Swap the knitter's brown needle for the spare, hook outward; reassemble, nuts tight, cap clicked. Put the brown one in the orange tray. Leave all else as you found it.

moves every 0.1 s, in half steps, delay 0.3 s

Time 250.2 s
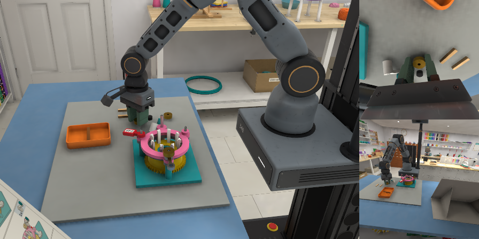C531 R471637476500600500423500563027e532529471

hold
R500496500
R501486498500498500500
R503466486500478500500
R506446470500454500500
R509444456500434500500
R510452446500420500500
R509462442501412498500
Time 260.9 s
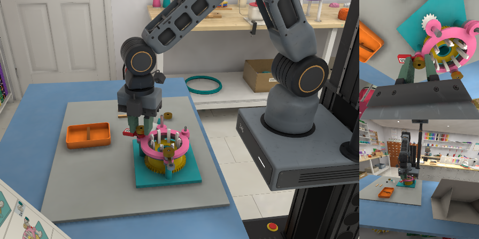C531 R478616432500600500594500465027e546520454

R501500498500530500500
hold
R500500500500490500500
R500500500500448500500
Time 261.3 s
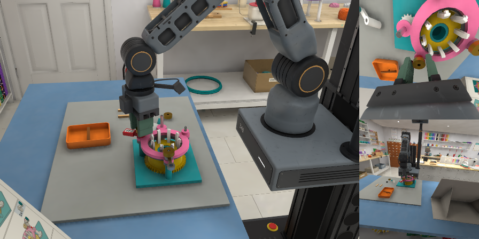C531 R479616431500600500551500414037e545520454

R500500500500404500500
R500500500500382500500
R500500500498376499500
R500500500499374497500
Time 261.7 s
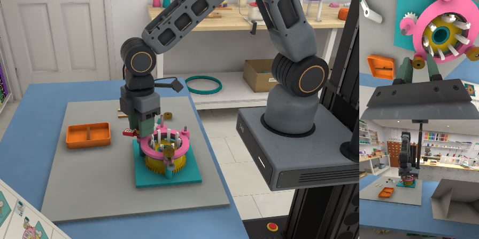C531 R479616431500600500577500436034e546520454

R500500500499374497500
R500500500500376500500
R500500500498376499500
R500498500498376499500
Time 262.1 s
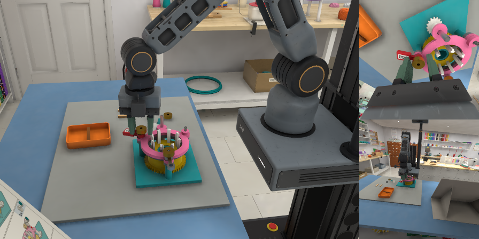C531 R479616431500600500598500521034e546520454

R499500502499376497500
R500500500500376500500
R500500500500374500500
R500498500500376500500
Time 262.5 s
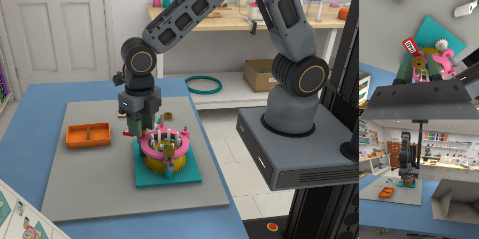C531 R479616431500600500545500589034e546520454

R500500500501376498500
R500500500499376497500
R500500500499376497500
R499500502498376499500
